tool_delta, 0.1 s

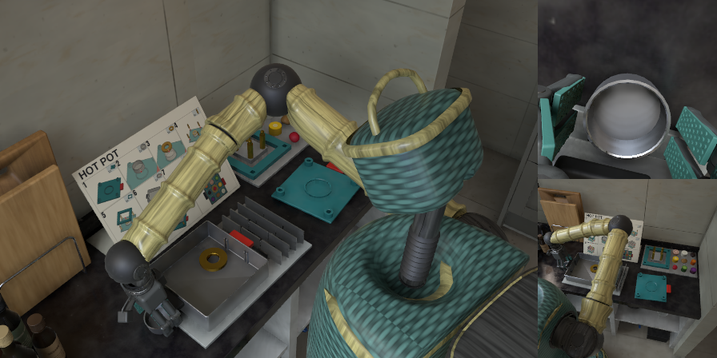R -263 1083 741, 11 98 14, -76 0 65, 84. Base. Camera 1121, 0 67 74, 100 1 0

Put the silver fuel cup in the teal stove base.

R500500500500500500460 B500500500
